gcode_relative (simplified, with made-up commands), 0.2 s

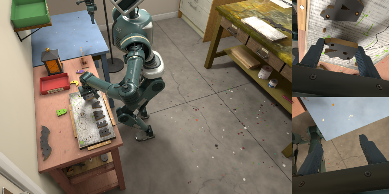R 285 -389 228, 0 0 -100, -1 -100 0, 70. L 351 261 61, 8 -27 -96, 95 30 0, 60. Base. Camera 190 1178 1027, -14 -65 -74, -98 20 1

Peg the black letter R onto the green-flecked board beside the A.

T2 G91 G1 X-15.9 Y-0.7 Z-4.7 A-0.8 B-0.4 C-4.6 S49.9
